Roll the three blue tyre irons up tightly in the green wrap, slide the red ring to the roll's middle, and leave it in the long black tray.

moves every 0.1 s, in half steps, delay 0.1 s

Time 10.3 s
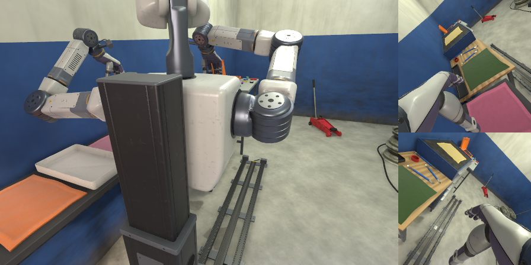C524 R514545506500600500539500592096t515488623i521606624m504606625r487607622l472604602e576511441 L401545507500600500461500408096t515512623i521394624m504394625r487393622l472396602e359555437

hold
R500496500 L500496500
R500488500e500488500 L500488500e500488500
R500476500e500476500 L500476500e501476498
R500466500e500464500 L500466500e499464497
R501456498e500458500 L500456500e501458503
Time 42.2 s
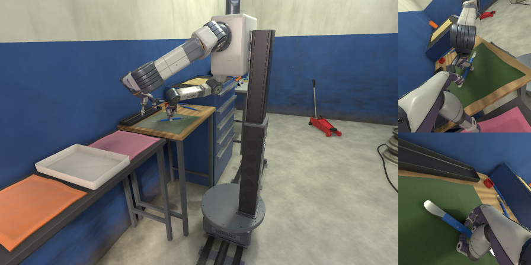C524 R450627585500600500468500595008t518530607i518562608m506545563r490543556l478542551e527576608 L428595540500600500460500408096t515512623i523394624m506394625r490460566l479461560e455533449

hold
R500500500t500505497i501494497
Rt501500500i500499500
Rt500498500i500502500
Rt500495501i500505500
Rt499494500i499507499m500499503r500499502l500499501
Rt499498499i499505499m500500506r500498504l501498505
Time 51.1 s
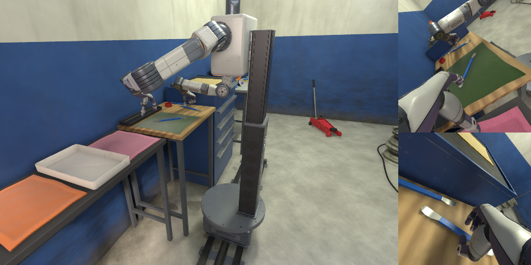C524 R481624647500600500567500574015t517526607i517567608m506544574r490540566l479539559e543582606 L428595540500600500460500408096t515512623i523394624m506394625r490460566l479461560e455533449

R500524500
R500522500
R500514500
hold
R500502500
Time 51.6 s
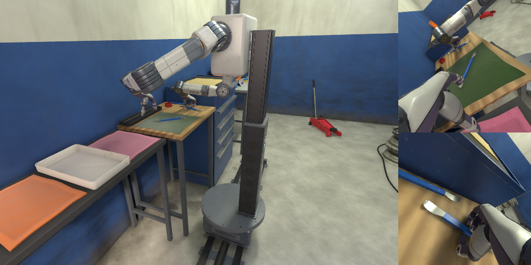C524 R481628647500600500567500574015t517526607i517567608m506544574r490540566l479539559e544582606 L428595540500600500460500408096t515512623i523394624m506394625r490460566l479461560e455533449

hold
R500498500i500501500
R500484500
R500466500
R500456500
R500458500e491500487
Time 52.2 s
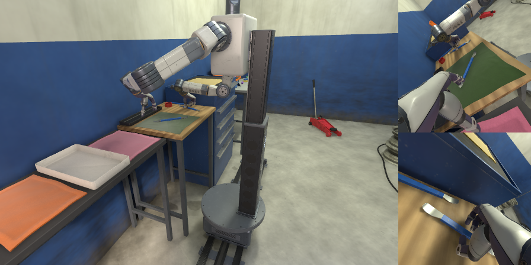C524 R481622647500600500567500574015t517526607i517568608m506544574r490540566l479539559e543582606 L428595540500600500460500408096t515512623i523394624m506394625r490460566l479461560e455533449

R500474500e491500482
R500490500e494500489
hold
hold
R500500500
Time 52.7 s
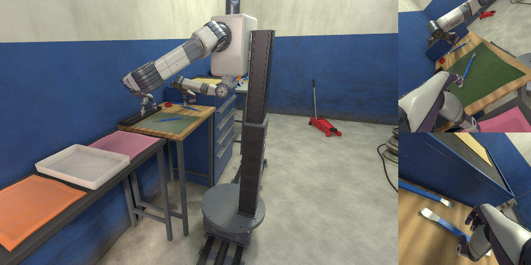C524 R481619647500600500567500574015t517526607i517568608m506544574r490540566l479539559e542582603 L428595540500600500460500408096t515512623i523394624m506394625r490460566l479461560e455533449

hold
R500502500
R500516500e505500509
R500532500e509500518
R500534500e508500515
R500528500
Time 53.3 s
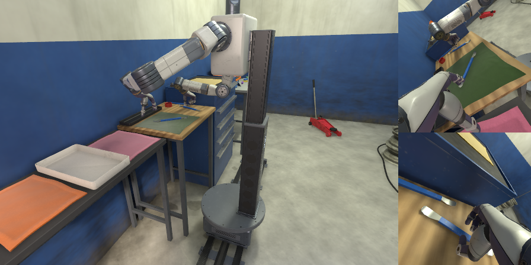C524 R481623647500600500567500574015t517526607i517568608m506544574r490540566l479539559e543582606 L428595539500600500460500408096t515512623i523394624m506394625r490460566l479461560e455533449

R500524500
R501522498
R500514500
hold
hold
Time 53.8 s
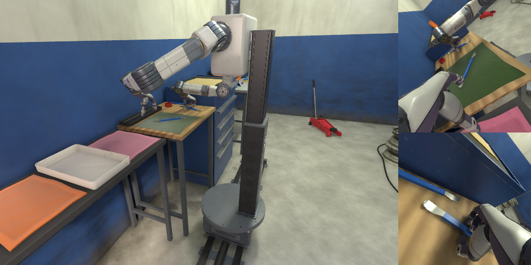C524 R481628647500600500567500574015t517526607i517568607m506544574r490540566l479539559e544582605 L428595539500600500460500408096t515512623i523394624m506394625r490460566l479461560e455533449

Ri500500501
R500498500
R500484500i500500501
R500466500
R500456500
R500458500e493500488
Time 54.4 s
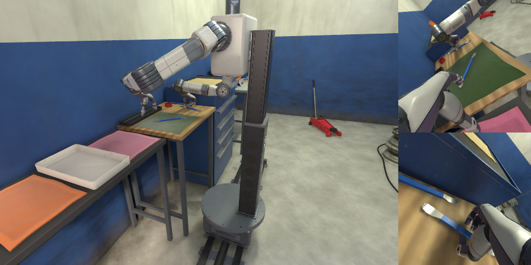C524 R481622647500600500567500574015t517526607i517568608m506544574r490540566l479539559e543582606 L428595540500600500460500408096t515512623i523394624m506394625r490460566l479461560e455533449

R500474500i500500499e491500482
hold
hold
hold
hold
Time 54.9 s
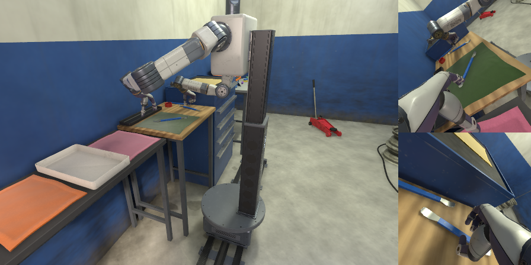C524 R481619647500600500567500574015t517526607i517568607m506544574r490540566l479539559e542582604 L428595540500600500460500408096t515512623i523394624m506394625r490460566l479461560e455533449

R500516500e505500509
R500532500e509500518
R500534500e508502515
R500528500
R500524500
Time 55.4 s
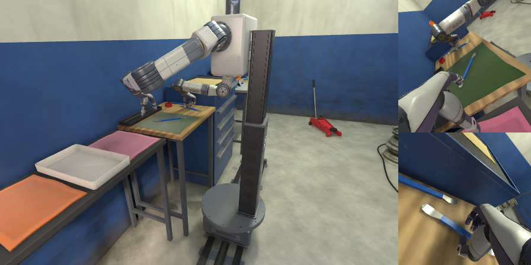C524 R481625647500600500567500574015t517526607i517568607m506544574r490540566l479539559e544582606 L428595540500600500460500408096t515512623i523394624m506394625r490460566l479461560e455533449

R500522500
R500514500
hold
hold
R500484500i500500501
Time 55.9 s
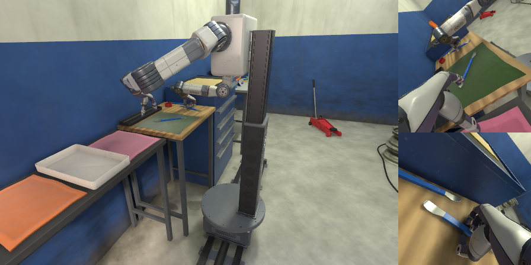C524 R481628647500600500567500574015t517526607i517568607m506544574r490540566l479539559e544582606 L428595540500600500460500408096t515512623i523394624m506394625r490460566l479461560e455533449

R500464500t501500500
R500454500
R500458500e492498485
R500474500e491498481
hold
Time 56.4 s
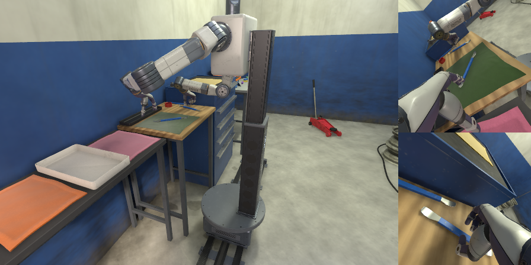C524 R481619647500600500567500574015t518526607i517568608m506544574r490540566l479539559e542582604 L428595539500600500460500408096t515512623i523394624m506394625r490460566l479461560e455533449

hold
hold
hold
hold
R500516500e504500511
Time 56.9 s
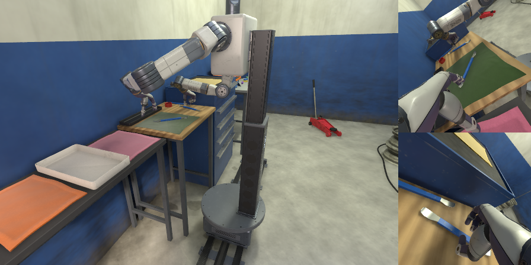C524 R481619647500600500567500574015t518526607i517568608m506544574r490540566l479539559e542582604 L428595540500600500460500408096t515512623i523394624m506394625r490460566l479461560e455533449

R500532500e509502519
R500534500e507502514
R500528500
R500524500
R500522500
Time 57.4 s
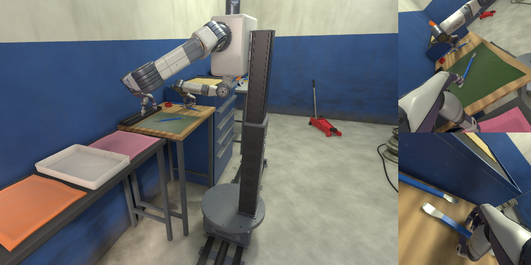C524 R481626647500600500567500574015t518526607i517568608m506544574r490540566l479539559e544582606 L428595540500600500460500408096t515512623i523394624m506394625r490460566l479461560e455533449

R500514500
hold
hold
R500484500
R500466500
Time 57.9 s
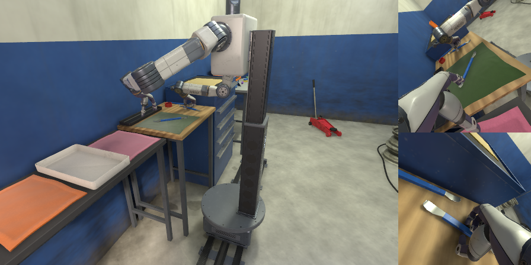C524 R481626647500600500567500574015t518526607i517568608m506544574r490540566l479539559e544582606 L428595540500600500460500408096t515512623i523394624m506394625r490460566l479461560e455533449

R500454500
R500458500e493498488
R500474500e491498482
hold
hold
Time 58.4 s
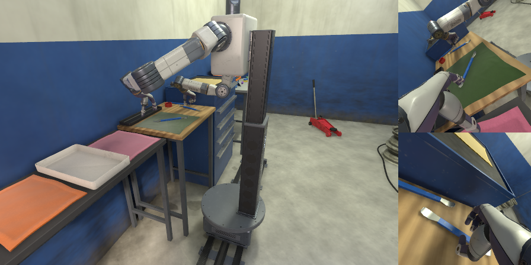C524 R481619647500600500567500574015t518526607i517568608m506544574r490540566l479539559e542582604 L428595539500600500460500408096t515512623i523394624m506394625r490460566l479461560e455533449

hold
hold
R500516500e505500509
R500532500e508500517
R500534500e507500514
R500528500
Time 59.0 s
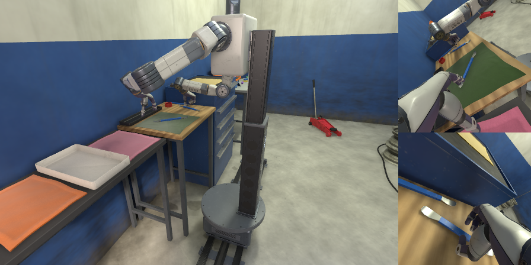C524 R481623647500600500567500574015t518526607i517568608m506544574r490540566l479539559e543582606 L428595539500600500460500408096t515512623i523394624m506394625r490460566l479461560e455533449

R500524500
R500522500
R500514500
hold
hold
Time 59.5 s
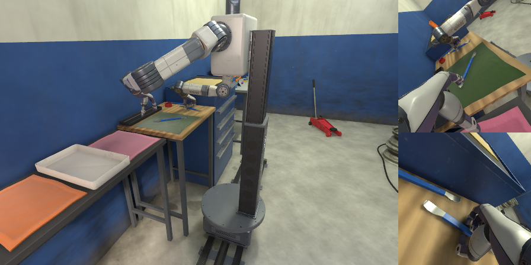C524 R481628647500600500567500574015t518526607i517568608m506544574r490540566l479539559e544582606 L428595539500600500460500408096t515512623i523394624m506394625r490460566l479461560e455533449

Rt500505500i500495500
hold
Ri501495500
R500502500t500502500i501495500
Ri500501500
Rt500500499i500497499r500500499
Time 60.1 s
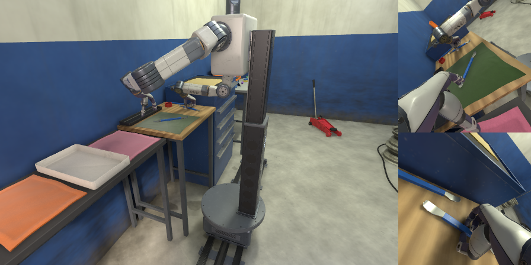C524 R481628647500600500567500574008t518531607i518563608m506544574r490540566l479539559e544582606 L428595539500600500460500408096t515512623i523394624m506394625r490460566l479461560e455533449

R498504499t500501498i500497498m500500498r500500498l500500498
Rt500502498i501495498m500500497r500500497
Rt500503499i501495499m500500497r500500497l500500498
Rm500500497l500501498
Rt500504499i501494499m500500497r500501498
Rt500504498i501494498r500501498l501501498
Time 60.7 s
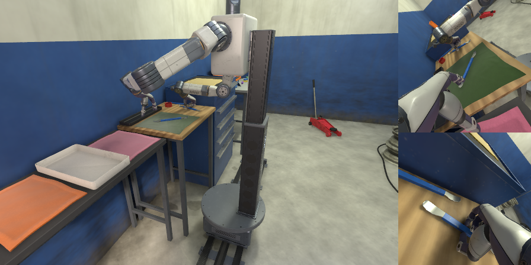C524 R481628647500600500567500574008t518531606i518563608m506544570r490540562l478540556e544582606 L428595539500600500460500408096t515512623i523394624m506394625r490460566l479461560e455533449

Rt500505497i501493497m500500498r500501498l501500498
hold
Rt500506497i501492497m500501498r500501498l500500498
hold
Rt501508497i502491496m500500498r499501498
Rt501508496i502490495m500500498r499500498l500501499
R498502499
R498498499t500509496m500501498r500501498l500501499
